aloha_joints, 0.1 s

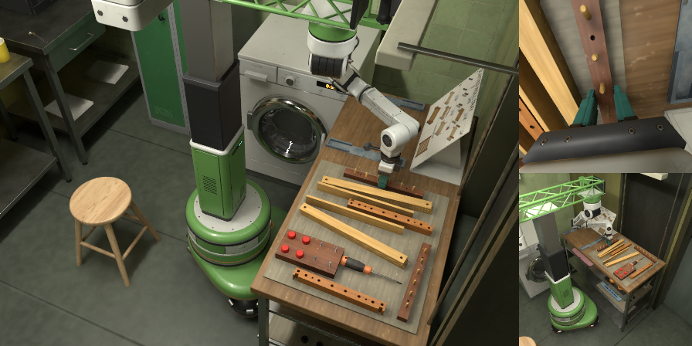R joints -98 50 121 120 -41 -89 -34, 574 55 893, 0 -1 -100, 0 100 -1, 32. Torso joints 605. Base. Camera 673 -1287 2311, -28 62 -73, 91 40 -1
[-1.718, 0.865, 2.111, 2.094, -0.714, -1.552, -0.592, 0.34, 0.605, 0.000, 0.000, 0.000]

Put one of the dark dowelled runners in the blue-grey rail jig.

[-1.717, 0.865, 2.111, 2.095, -0.715, -1.553, -0.592, 0.00, 0.605, 0.000, 0.000, 0.000]
